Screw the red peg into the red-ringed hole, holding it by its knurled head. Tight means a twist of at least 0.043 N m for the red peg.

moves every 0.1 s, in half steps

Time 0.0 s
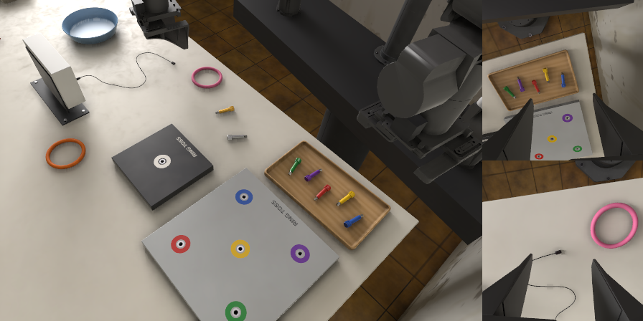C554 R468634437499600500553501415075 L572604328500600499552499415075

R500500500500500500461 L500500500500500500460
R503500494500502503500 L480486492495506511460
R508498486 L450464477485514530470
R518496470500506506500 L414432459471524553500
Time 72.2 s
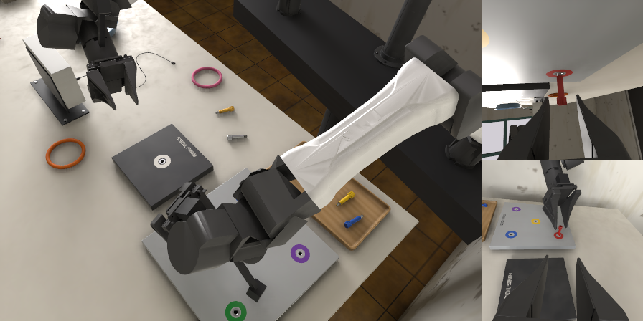C554 R458610354541536417416481450036 L480639309431558543447499415036

L472476454502400510500
L465464447499386516500
L465458441499384521500
L476460444500384523500
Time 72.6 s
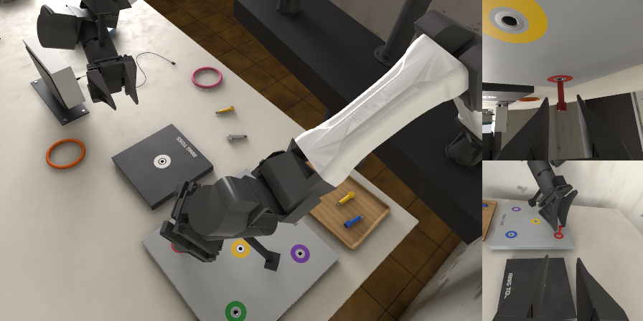C554 R458610354541536417416481450036 L480640307421560513485502401036

L492470451502386518500
L506478456500388514500
L519486460500388508500
L532496464499386504500
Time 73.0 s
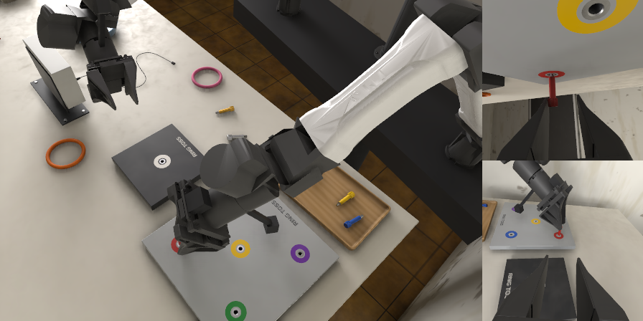C554 R458610354541536417416481450036 L480639305420557480525502403036

L549508472497372497500
L563520481494358489500
L566522489493358485500
L568524493493368482500
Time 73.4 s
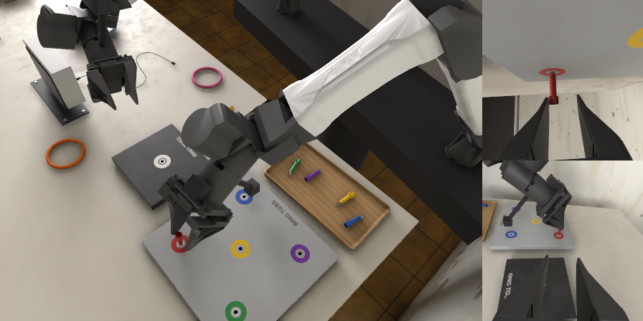C554 R458610354541536417416481450036 L481639305445557439575503434036

L559520499495396482500
L544514504498426484464
L527512504500458489500
L511510505501482493500
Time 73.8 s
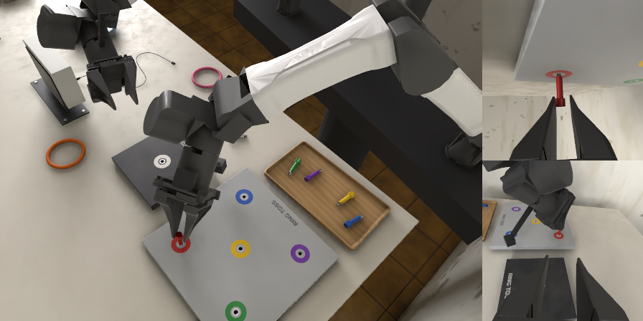C554 R458610354541536417416481450036 L481640306472558424595504469011

L520512500
L520512500498498487500
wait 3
L520510497
hold
hold
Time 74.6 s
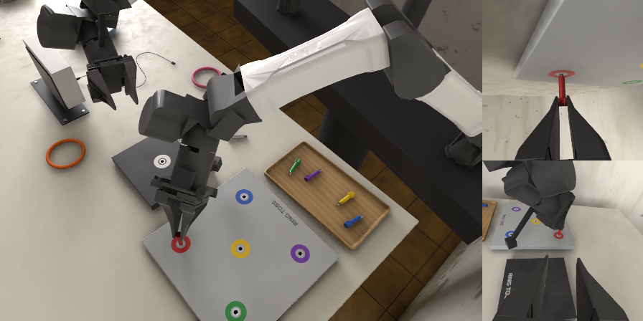C554 R458610354541536417416481450036 L481640307474559423596504471011

L483496503497542494500
L452482506493582502500
L444476515490612502500
L442476522486624503500
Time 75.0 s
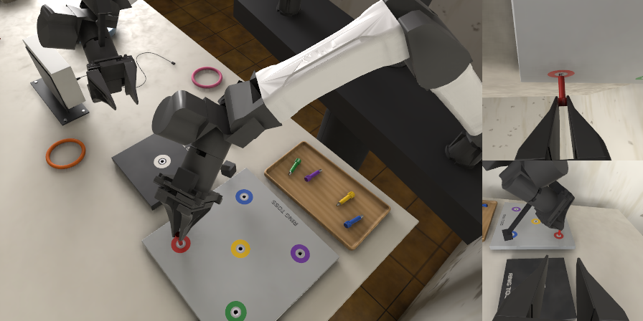C554 R458610354541536417416481450036 L480640306457559432585502448011

L445474528485624507500
L450472535485620513500
L460476539487618513500
L470482543492620511500
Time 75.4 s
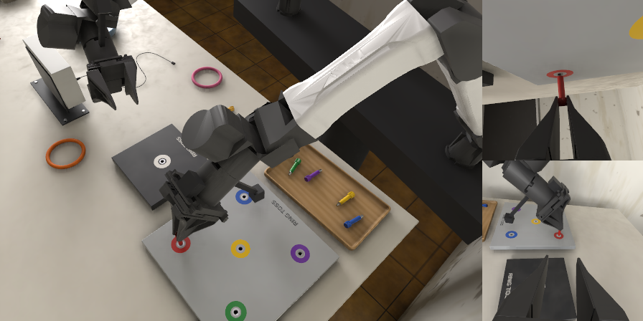C554 R458610354541536417416481450036 L479640308431558457551499414010

L480490547493620510500
L494498552497622506500
L514512558504636501500
L535522562513650496500
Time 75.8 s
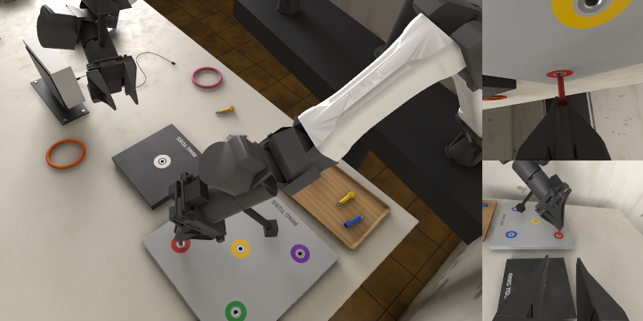C554 R458610354541536417416481450036 L479640308418557494506498400010

L543524559515652493500
L548520552518638493500
L533512532513600493500
L514504508506556494526
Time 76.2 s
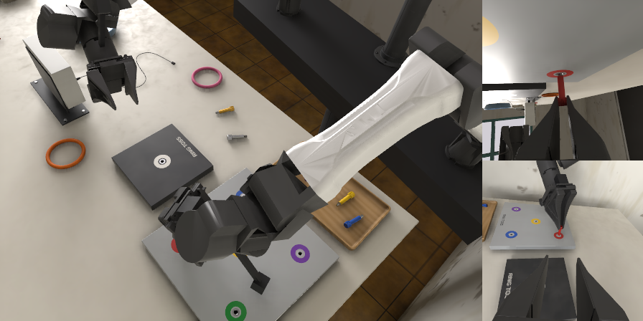C554 R458610354541536417416481450036 L479640309427557538454499411010

L490492482500490500500
L472478459499432504500
L471474452500398508500
L465462444499384516500
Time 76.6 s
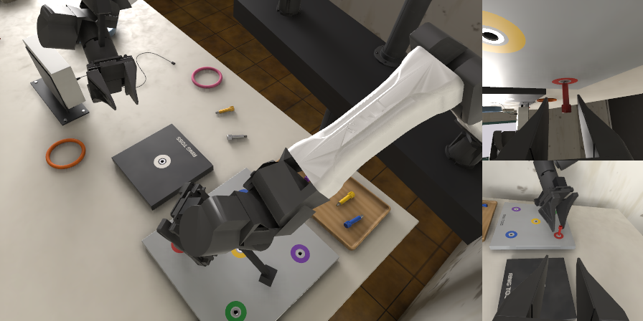C554 R458610354541536417416481450036 L481641309427560533461503408036

L466456440499382521500
L476460444500386523500
L492470451502388518500
L506480456500388514500
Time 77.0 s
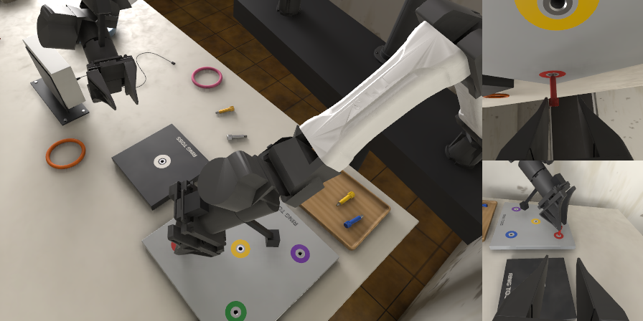C554 R458610354541536417416481450036 L479639305418557494509502400036

L519488463500388508500
L532496467500386503500
L549508475499372496500
L565520485494358489500
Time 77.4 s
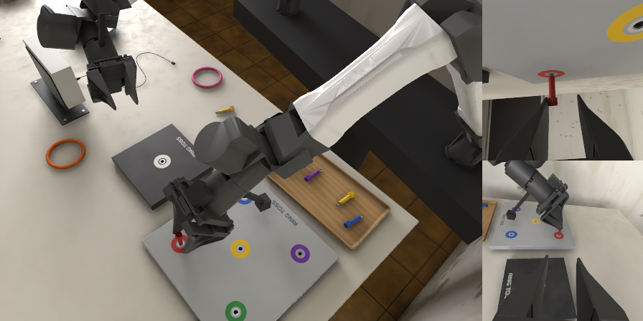C554 R458610354541536417416481450036 L481639305432557454558503419036

L569522489493358485500
L569524495493368482500
L557518499495396482500
L542514502497426486464
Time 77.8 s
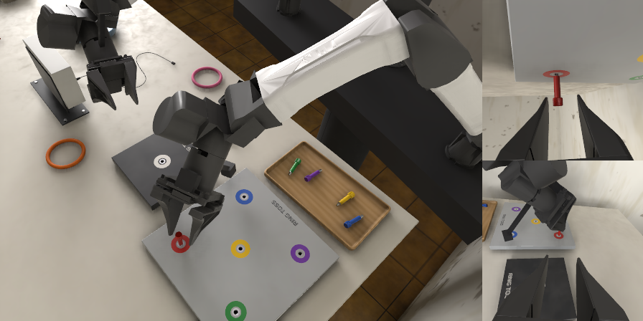C554 R458610354541536417416481450036 L482640306467558425592502461036

L527514504500458489500
L514512505503482491500
L517512503500494489500
hold
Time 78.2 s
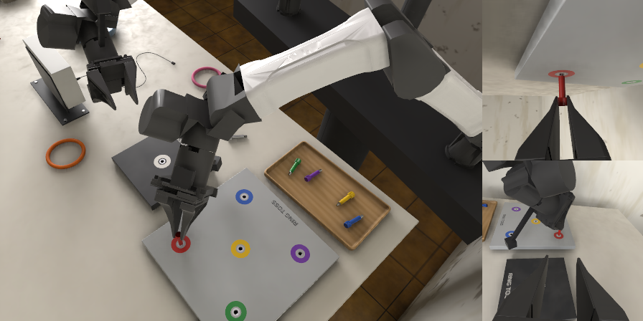C554 R458610354541536417416481450036 L481640306475559423596504472011

L520512500500500489500
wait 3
L482496505497544494500
L449480509494584500500
L442476517490612502500
L442474522487622504500
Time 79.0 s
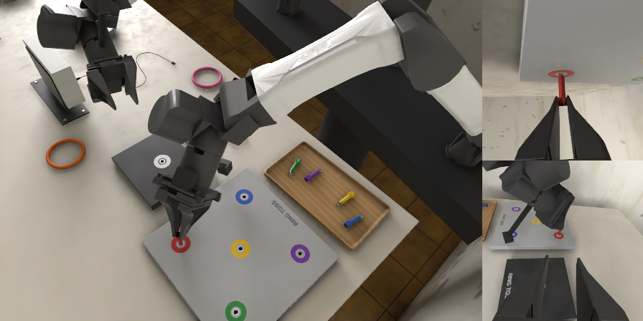C554 R458610354541536417416481450036 L480640306461559429588502453011

L444472529485622510500
L448472533485620513500
L458476537487620513500
L470482540492618511500
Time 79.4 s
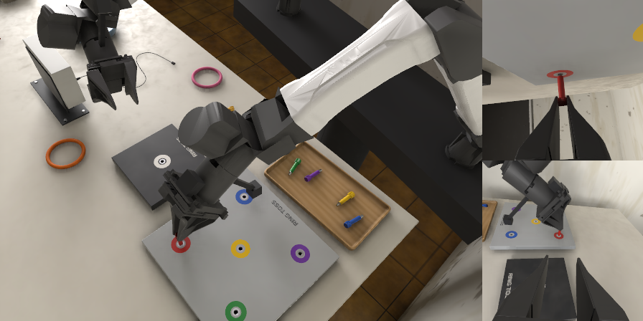C554 R458610354541536417416481450036 L479640308433558454556499417011

L481490546493620510500
L494498552496624507500
L514510558504638501500
L535522562511650497500
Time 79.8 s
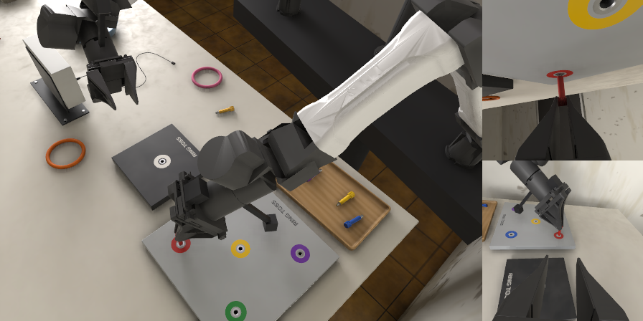C554 R458610354541536417416481450036 L479640308419557488513498401011

L543524559517650494500
L548520552518638493500
L532514533513602493500
L511506511506558494525
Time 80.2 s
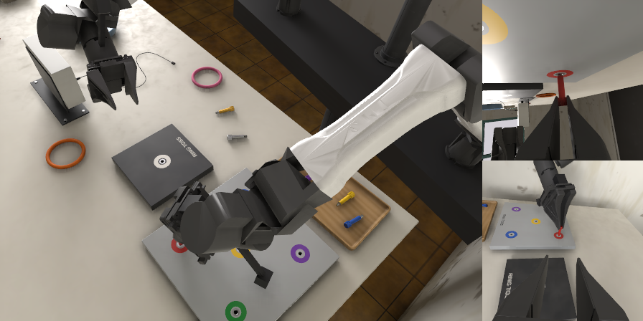C554 R458610354541536417416481450036 L479640309427557537454499411011

L490494485501490499500
L471480461499432504500
L470474454500398508500
L462462444499384516500
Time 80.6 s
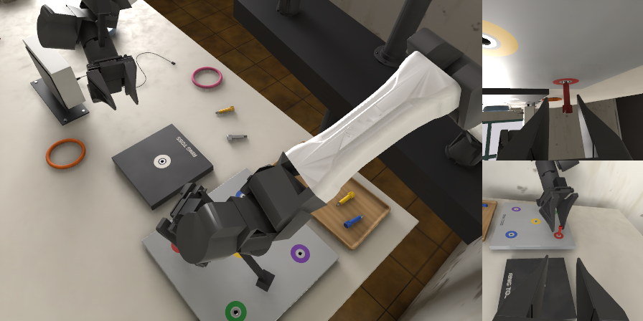C554 R458610354541536417416481450036 L481641309427560533461503408036

L466456440499382521500
L478460442500384523500
L494470449502386518500
L508480455500388514500
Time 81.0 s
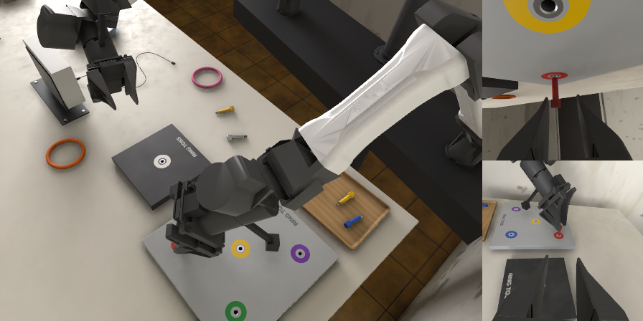C554 R458610354541536417416481450036 L479640306418558494509502400036

L519488460500388508500
L533498466500386503500
L550510474499372496500
L566522483494358489500
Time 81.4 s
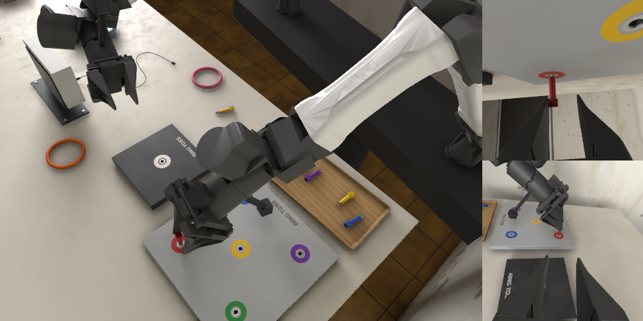C554 R458610354541536417416481450036 L481640305429557458552503415036

L569524492493358485500
L569524495493368482500
L558518500495396482500
L544514504497426486464
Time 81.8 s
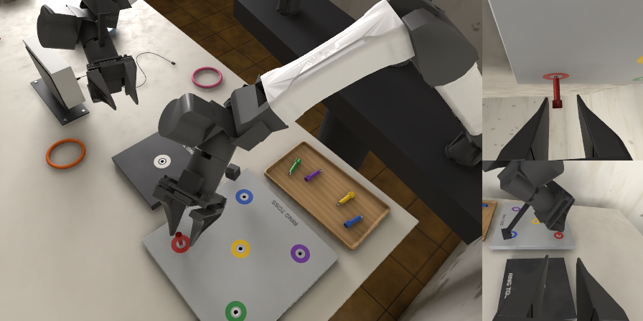C554 R458610354541536417416481450036 L482640306464558427590502457036

L530512504500458489500
L514512505503482491500
L520512500500494486500
hold
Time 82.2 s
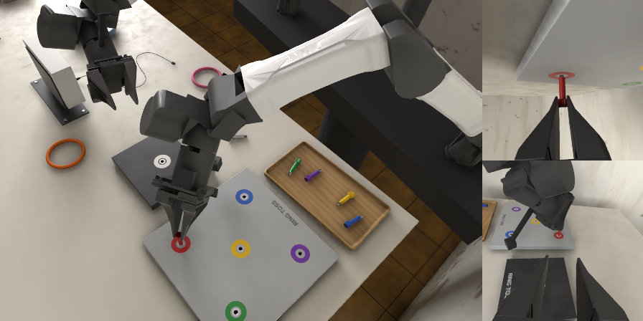C554 R458610354541536417416481450036 L481640307474559423596504471011

hold
L484496502497542494500
L453480508493584502500
L445476514490612502500
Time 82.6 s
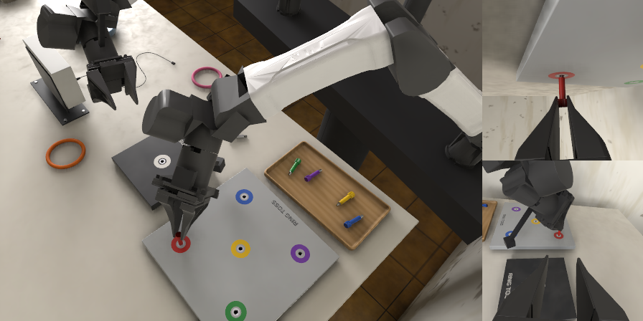C554 R458610354541536417416481450036 L481640307469559425593504464011

L444474521486622503500
L445472528483622509500
L448470533485620513500
L458474537489618514500
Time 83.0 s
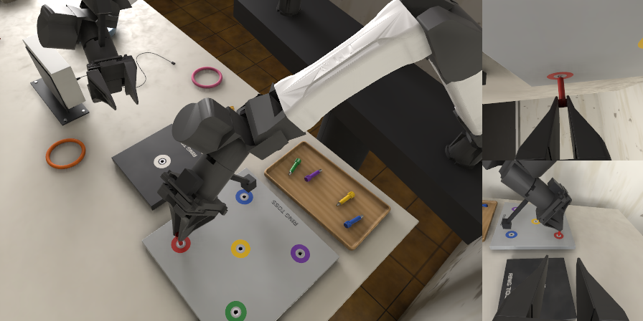C554 R458610354541536417416481450036 L480640307439559446565498424011

L468480542493618513500
L480486547495618511500
L491494552497622509500
L512506559506636503500
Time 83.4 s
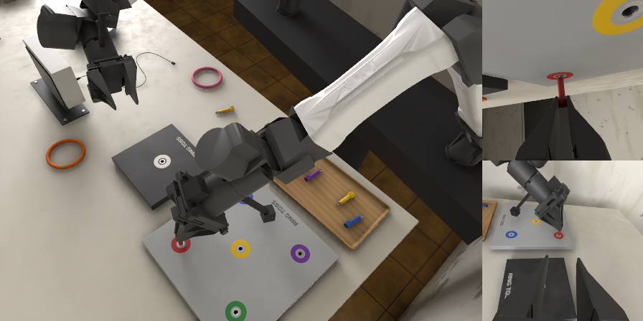C554 R458610354541536417416481450036 L479640308421557478525498403011

L534518563513652496500
L543520562517652494500
L546516553518638493500
L530508535514602494500
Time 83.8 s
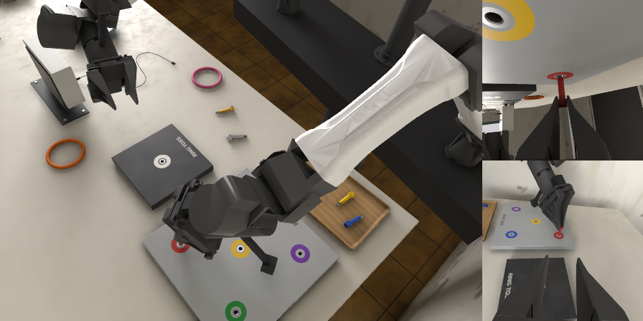C554 R458610354541536417416481450036 L480640309423558527466498406011

L510500513507558496525
L488490486503492500500
L473478462500434506500
L474476452502400510500
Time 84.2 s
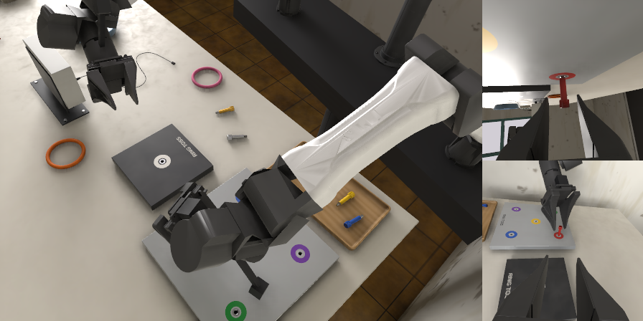C554 R458610354541536417416481450036 L481641309430559540451502413036

L467464443499384516500
L465456438499382521500
L474460441500386523500
L491468449500388517500
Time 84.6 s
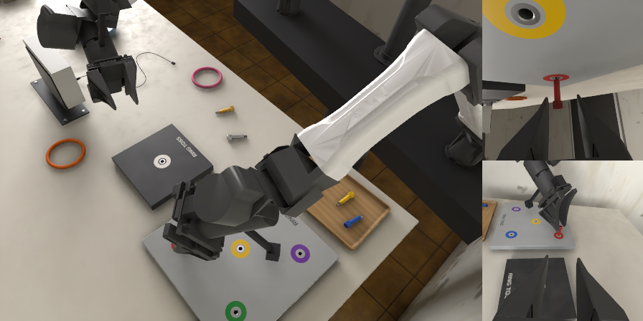C554 R458610354541536417416481450036 L480640306419558503497501400036

L506480456502388513500
L519488463500388508500
L533496466499386504500
L550508474497372497500
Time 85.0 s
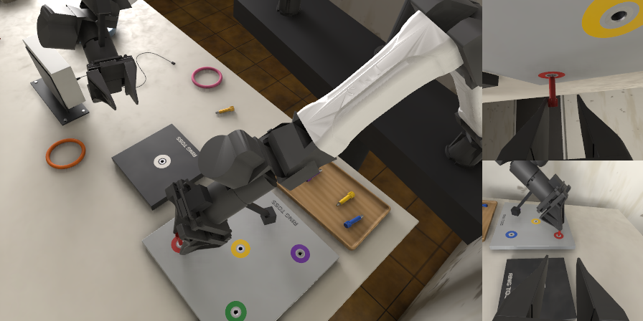C554 R458610354541536417416481450036 L481640304425557467542503409036

L568518482494360489500
L571520490493358485500
L569522495493368482500
L559520499495396482500
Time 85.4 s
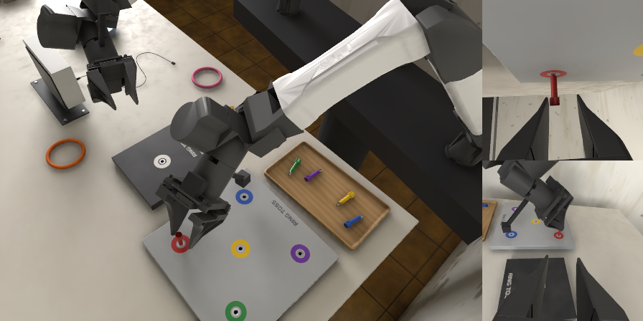C554 R458610354541536417416481450036 L482640305455558432584503446036

L544514501498426484464
L528512502500458489500
L518510501500482489500
L523510500
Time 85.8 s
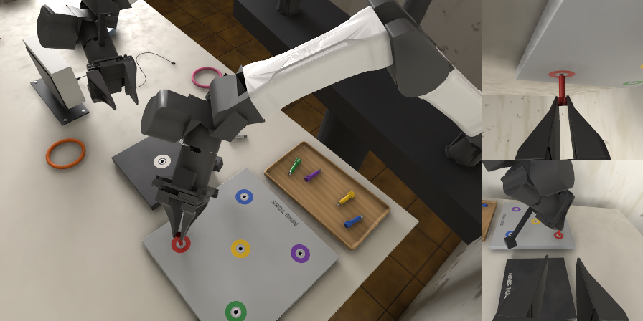C554 R458610354541536417416481450036 L481640306474559423596505471011

L521510498
hold
hold
L484496502496542496500
